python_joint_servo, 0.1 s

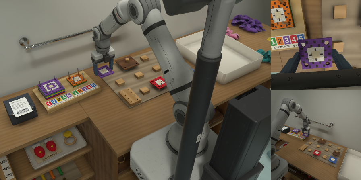R joints -4 41 92 0 44 2, 657 41 126, 5 0 -100, 3 -100 0, 79. Torso joints 490. Base. Camera -419 578 994, 63 -43 -64, -55 -83 2
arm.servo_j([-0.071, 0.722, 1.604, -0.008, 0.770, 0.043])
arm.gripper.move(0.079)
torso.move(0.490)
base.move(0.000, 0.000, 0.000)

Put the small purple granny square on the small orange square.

arm.servo_j([-0.130, 0.806, 1.438, -0.001, 0.842, 0.089])
arm.gripper.move(0.069)
